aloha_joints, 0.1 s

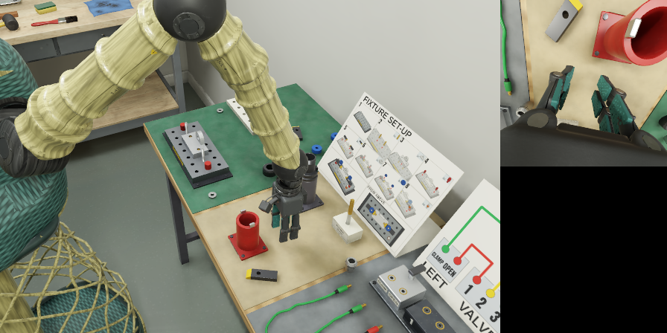R joints 154 38 -33 118 145 24 15, 476 -629 940, -1 0 -100, 49 87 0, 44. Torso joints 708. Camera -216 -1115 1894, 57 50 -66, 66 -75 0
[2.693, 0.660, -0.570, 2.052, 2.525, 0.416, 0.267, 0.39, 0.708]

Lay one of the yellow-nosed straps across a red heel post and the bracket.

[2.724, 0.663, -0.674, 2.112, 2.534, 0.349, 0.406, 0.39, 0.707]
